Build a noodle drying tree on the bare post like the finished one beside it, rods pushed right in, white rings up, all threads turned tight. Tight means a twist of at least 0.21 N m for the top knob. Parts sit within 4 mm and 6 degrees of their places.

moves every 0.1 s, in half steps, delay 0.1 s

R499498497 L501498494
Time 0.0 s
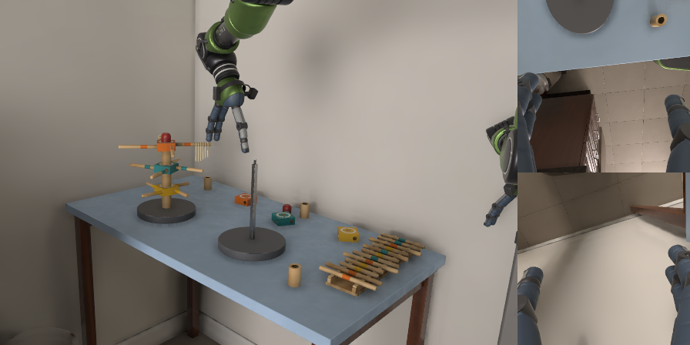C515 R662605526500600500441500581126t500425646i512574647m488574647e625546458 L481560539500600500558500419126t500575645i512426647m488426647e501470479

hold
L504502497502504501500
L504508504506508501500
L507516513510514503500
L509524518513520504500
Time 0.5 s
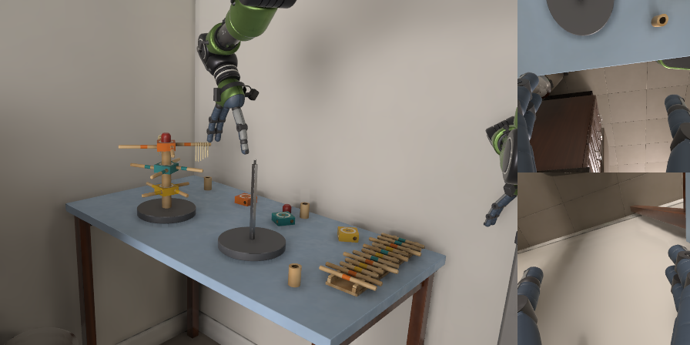C515 R662605526500600500441500581126t500425646i512574647m488574647e625546458 L482561540500600502556502417126t500575645i512426647m488426647e501472479

L513530524517526506500e521556493
L517536529520532505500e528566485
L522540531523538507500e530582484
L529542532524544510500e536586478
L535542529526550511500e540592473
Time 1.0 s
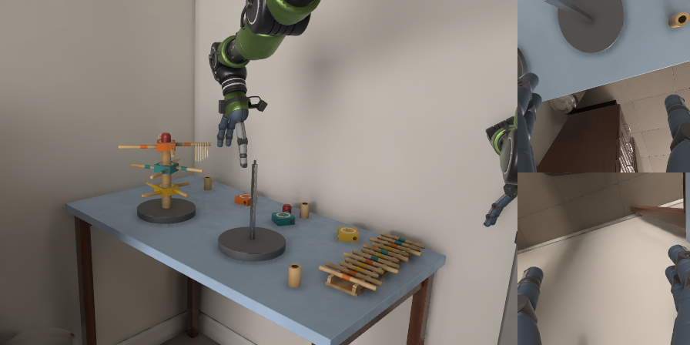C515 R662605526500600500441500581126t500425646i512574647m488574647e625546458 L485569548497599516535515408126t500575645i512426647m488426647e506484477

L539540524525554512500
L545538518524558514500
L549534509523562516500
L552530499522564518500
L555522487522564520500
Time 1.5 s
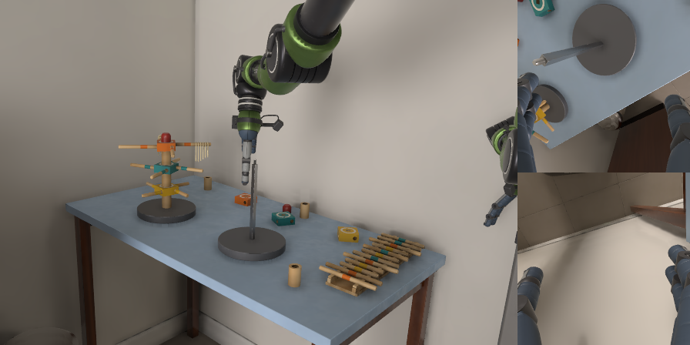C515 R662605526500600500441500581126t500425646i512574647m488574647e625546458 L494577553499594534492534406126t500575645i512426647m488426647e516505468

L556516477518564522500
L555508465515564523500
L554502455514564525500
L549496446512560526500
L546490438509556527500
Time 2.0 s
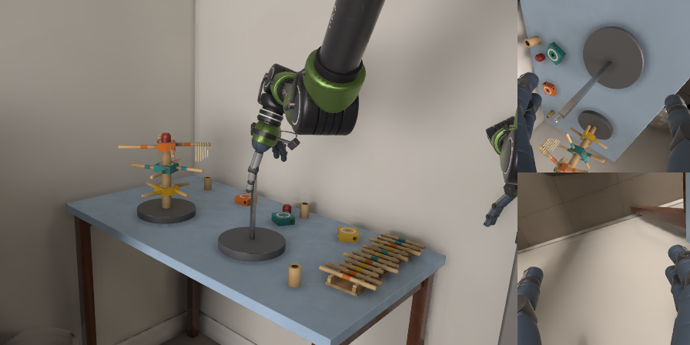C515 R662605526500600500441500581126t500425646i512574647m488574647e625546458 L506580548503589545444539427126t500575645i512426647m488426647e526525451

L540484433506552528500
L532480431505548527500
L528478431503544526500
L521476435502538523500
L517476439500532522500
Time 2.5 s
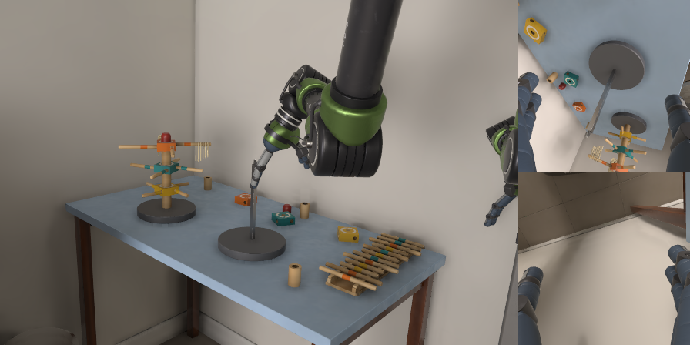C515 R662605526500600500441500581126t500425646i512574647m488574647e625546458 L514576534503588548414526456126t500575645i512426647m488426647e532537431

L511478445500526518500
L510480453499520515500
L507484463499516511500
L504488475500510509500
hold
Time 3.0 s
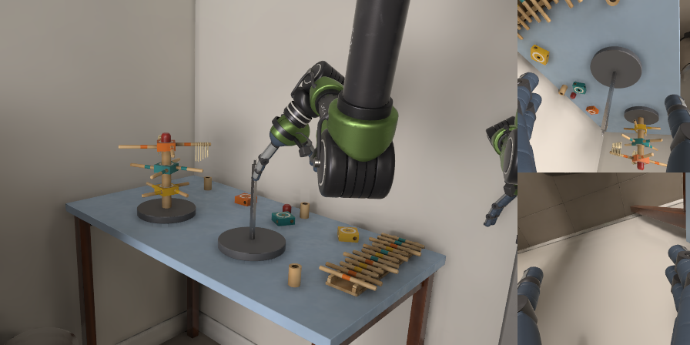C515 R662605526500600500441500581126t500425646i512574647m488574647e625546458 L517572523500588547405515472126t500575645i512426647m488426647e535542419

hold
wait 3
L500498496
L499498493
hold
hold
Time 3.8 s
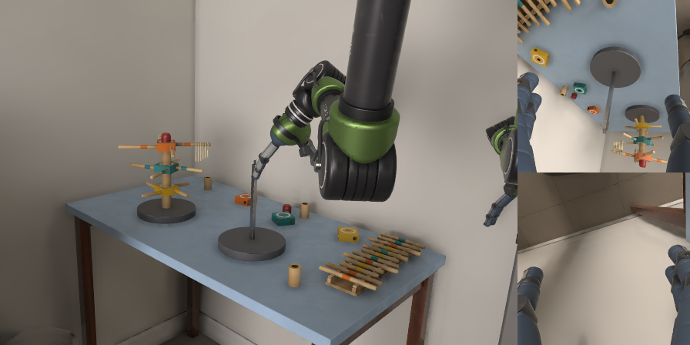C515 R662605526500600500441500581126t500425646i512574647m488574647e625546458 L517572522499588547405514473126t500575645i512426647m488426647e535542417

hold
R494500521505492498500t500501500i500499500m500499500 L501496494500504500500t500498500i500502500m500502500
R488500547513484497500t500510500i500490500m500490500 L505494489502506501500t500490500i500510500m500510500
R473494581518474495500t500512500i500488500m500488500 L508492484503510504500t500488500i500512500m500512500
R460484603521468495500t500511500i500489500m500489500 L512492481503514504500t500489500i500511500m500511500
R442472616521464495500t500510499i500490499m500490499 L512490479502516505500t500489500i500511500m500511500
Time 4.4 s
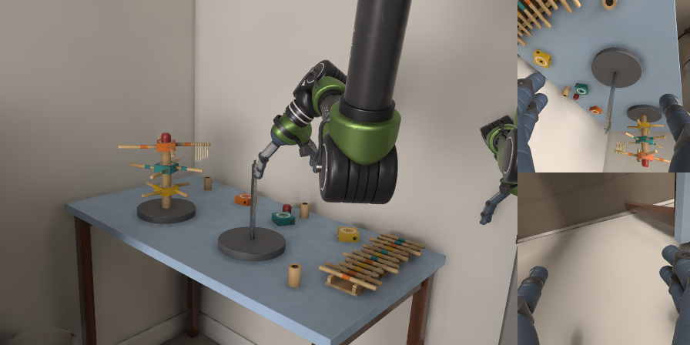C515 R660605533501600505435497576115t500433646i512565647m488565647e625546460 L518571521500588548404513476115t500567646i512435647m488435647e535543415

R425462619521464495500t500511500i500489500m500489500 L513490478504516506500t500489500i500511500m500511500
R406452612520466492500t500511500i500490500m500490500 L513490478504516506500t500489500i500511500m500511500
R392446600518468491500t500508501 L513490478504518506500t500489500i500511500m500511500
R378442584518470491500t500502500i500498500m500498500 L513490478504518504500t500489500i500511500m500511500
R370442572519470489500t500507500i500495500m500495500 L514490476504518504500t500489500i500511500m500511500
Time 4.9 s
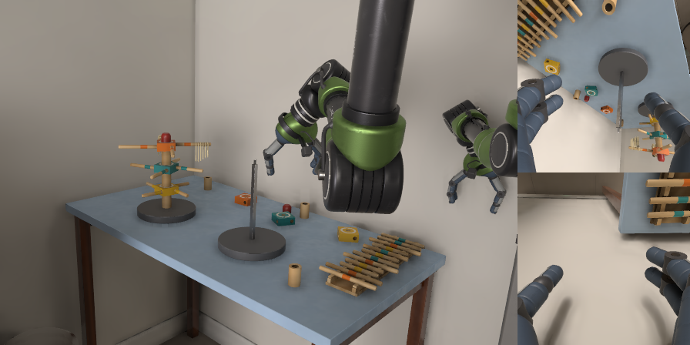C515 R644597559504598520417492556085t500448646i512551647m488551647e625545471 L521569517502587549401509488083t500551646i512451647m488451647e535544409

R365442560519470489500t500518498i500486499m500486499 L514490476503516504500t500494500i500505500m500505500
R362442554519472489500t500504500i500496500m500496500 L513490478502516505500t500492499i500506499m500506499
R359444550519472489500t500495500i500503500m500503500 L512492479502516505500t500497500i500503500m500503500
R357444550521472490500 L512492479504516506500t500493499i500506499m500506499
R358446548521472490500 L512494479504516504500t500481496i500516498m500516498
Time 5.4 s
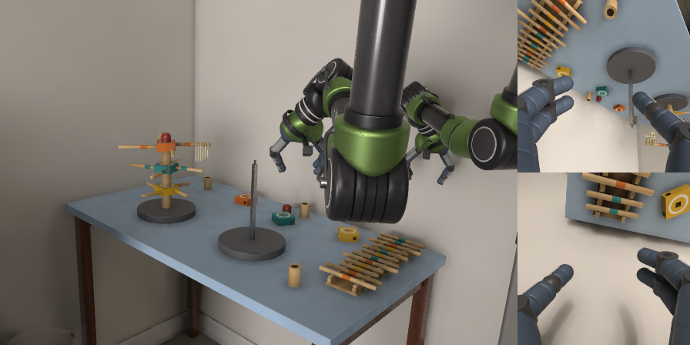C515 R614585574507594534407494535071t500456646i512544647m488544647e618543479 L524567513505586551400505501060t500538645i512461646m488461646e535545402

R359446546521472490500 L514494480504516504500t500495499i500504500m500504500
R364450544519474489500 L515500483503514504500t500504501i500498501m500498501
R376460543518476491500 L514506489503514504500i500493501m500493501
R404484541514482494500 L513520500503510504500
R437506538511486496500 L511532510501508503500
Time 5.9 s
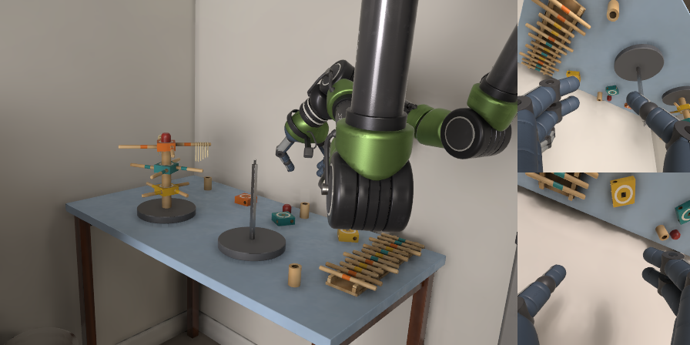C515 R584574585506587549401498515081t500451646i512549647m488549647e607539487 L527567509508585552401502513052t500534645i512466647m488466647e535546396

R468512524 L508526511
R488508510 Lt500501500
hold
hold
hold
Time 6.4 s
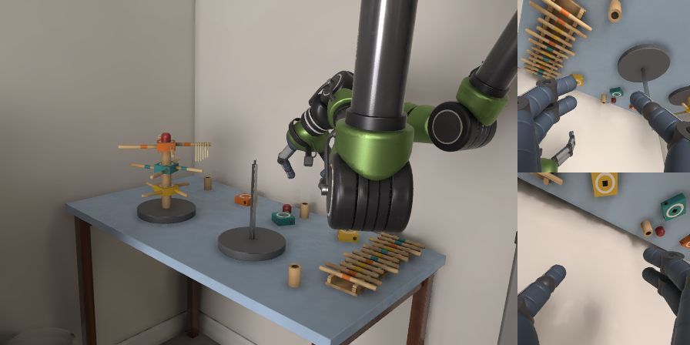C515 R576576591504585553400500509081t500451646i512549647m488549647e603537490 L528571511509585552401501516056t500537646i512464647m488464647e535546396

hold
hold
hold
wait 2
L501502498
R502506496e499508502 L501508498e500510500
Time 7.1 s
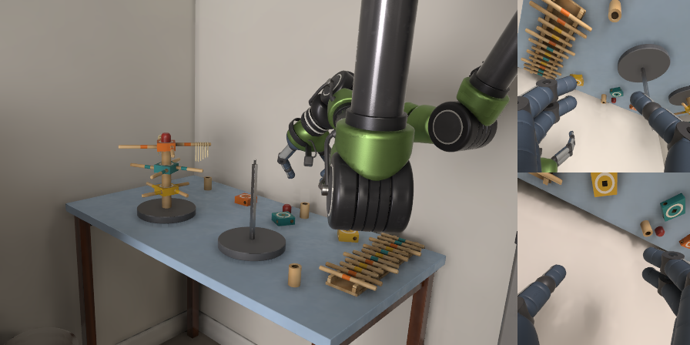C515 R576575590504585553400499509081t500451646i512549647m488549647e603537490 L528571511509585552401501516056t500537646i512464647m488464647e535546396

R502518496e499520502 L501520498e500522500
R501532498e498534504 L499532497e500534500
R501542498e496542503 L499542497e500544500
R499552497e497548501 L501554498e501548498
R499560497e499550502 L501560498e499550497
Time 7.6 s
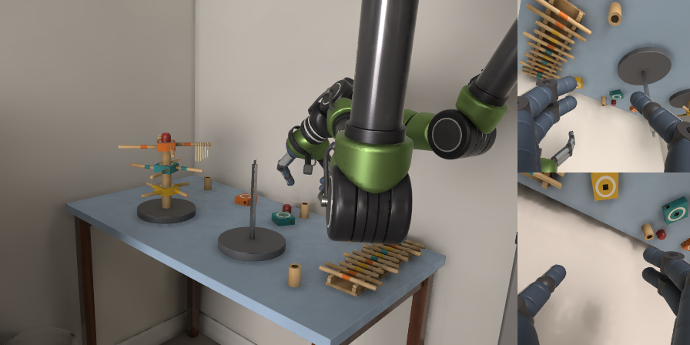C515 R576581590504585553400499509081t500451646i512549647m488549647e603542490 L528576511509585552401501516056t500537646i512464647m488464647e535550396

R499556497e499550502 L502558496e501550498
R501550498e499550502 L500552496e500550500
R501548498e499550502 L501548498e500550500
R501548498e499550502 L501548498e500550500
R501548498e499550502 L501548498e499550502
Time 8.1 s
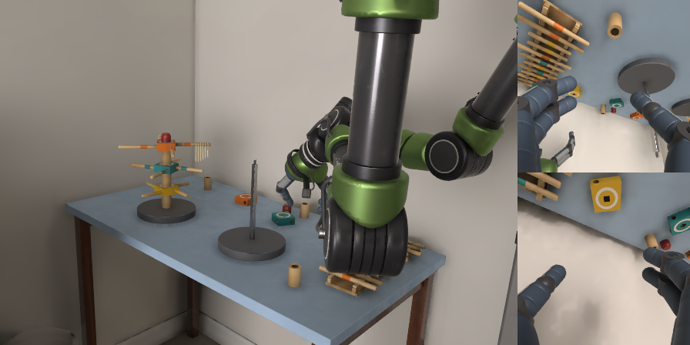C515 R576593590504585553400499509081t500451646i512549647m488549647e603553490 L528589511509585552401501516056t500537646i512464647m488464647e535562395

R501548498e499550502 L501550498e500550500
R501548498e499550502 L501548498e500550500
R499546497e497550501 L499546497e499550502
R500548496e497550501 L499548497e500550500
R499546497e497550501 L499546497e499550502
